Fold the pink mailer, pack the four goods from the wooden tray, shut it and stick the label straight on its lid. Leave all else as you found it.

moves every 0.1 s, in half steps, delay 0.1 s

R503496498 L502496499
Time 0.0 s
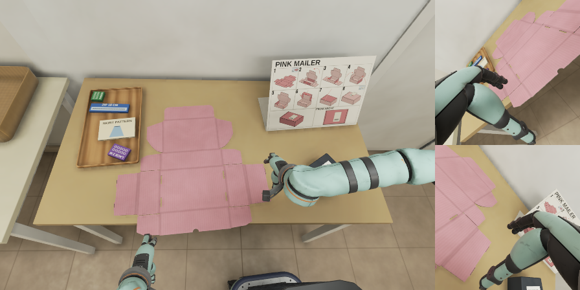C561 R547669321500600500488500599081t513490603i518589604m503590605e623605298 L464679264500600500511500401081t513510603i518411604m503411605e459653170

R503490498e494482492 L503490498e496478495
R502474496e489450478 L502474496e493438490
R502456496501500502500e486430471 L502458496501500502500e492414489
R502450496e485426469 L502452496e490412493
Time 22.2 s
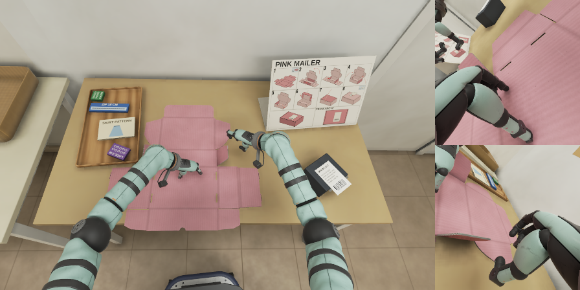C561 R525701367476595520427469560025t513513591i514566591m505536562e577671278 L485720342503600501403503476042t510502605i511430608m505463560e428663276

L524514492499494498500t502489502i501501501m500500497
L514514492t503496501i501491500
Lt503500500i501486499m500500497
Lt503503500i500485499
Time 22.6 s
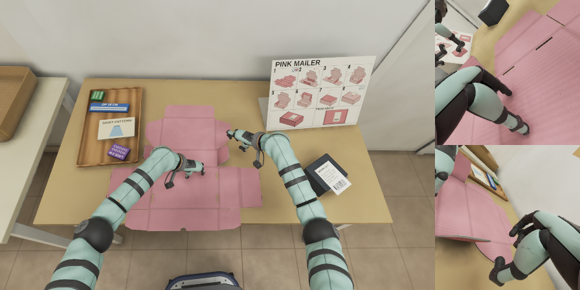C561 R525701367476595520427469560025t513513591i514566591m505536562e577671278 L489720341503600501404503474039t509499606i513431608m505463557e429663276

Lt503503500i500488499
L495502496t504503500i500492499
L492480496t504503500i500495499m500500502
L494470495m500500503
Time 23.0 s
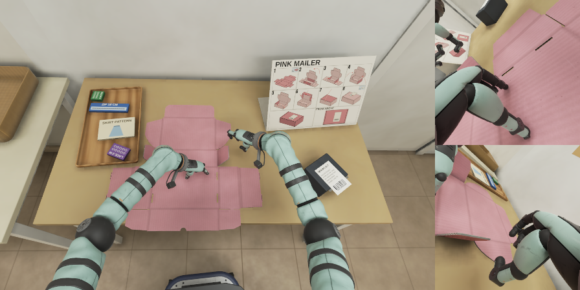C561 R525702368476595520427469561025t513513591i514566591m505536562e577671278 L489719341502600500404502474050t511503605i513419606m505463556e428663276

L496478495t501504499i500496499m500500505
Lt501503499m500500505
Lm500500504
hold
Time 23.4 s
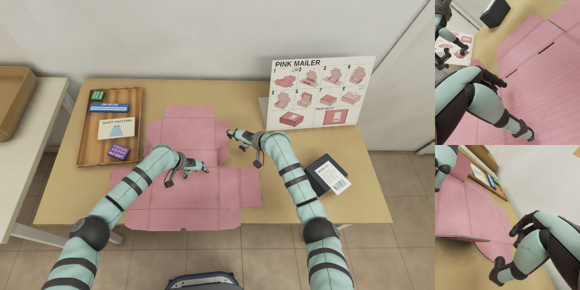C561 R525701367476595520427469560025t513513591i514566591m505536562e577671277 L489717341503600500404503474055t513507604i513415605m505464562e427663276

hold
L499496498
L500496500
hold
hold
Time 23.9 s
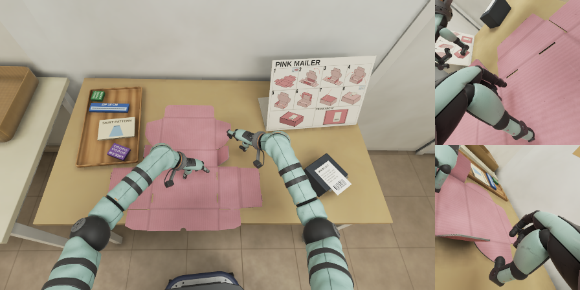C561 R525701368476595520427469560025t513513591i514566591m505536562e577671277 L489717342504600500404504474055t513507604i513415605m505464562e427662276

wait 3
L498498497
hold
L498496497
hold
hold
B500501499
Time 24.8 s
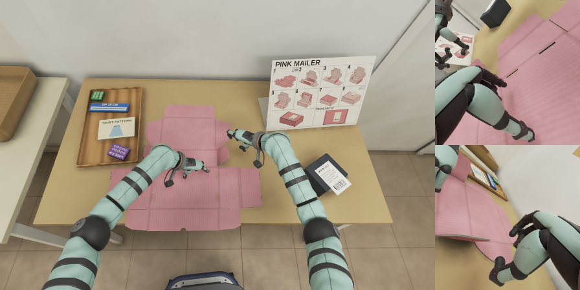C561 R525701368476595520427469560025t513513591i514566591m505536562e577671277 L489717342504600500404504474055t513507604i513415605m505464562e427662276

B501510493
B503524482
L490498497502500499500 B505535473
L486498498 B506538472
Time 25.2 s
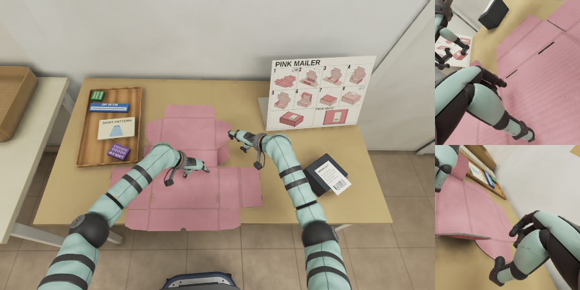C561 R525701366477595521430469564025t513513591i514566591m505536562e571671274 L487717342503600501402503478055t513507604i513415605m505464562e421663279

B505532477
B502517488
hold
hold
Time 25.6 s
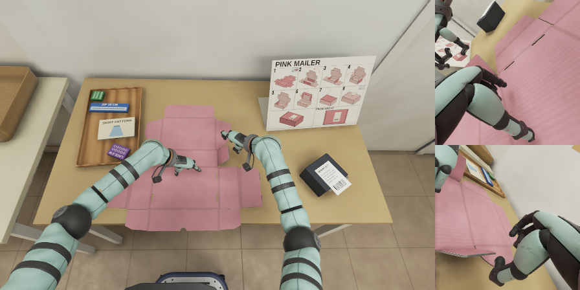C561 R520701366479595522432470567025t513513591i514566591m505536562e566671271 L482717343504600500402504482055t513507604i513415605m505464562e416663283

hold
hold
hold
hold
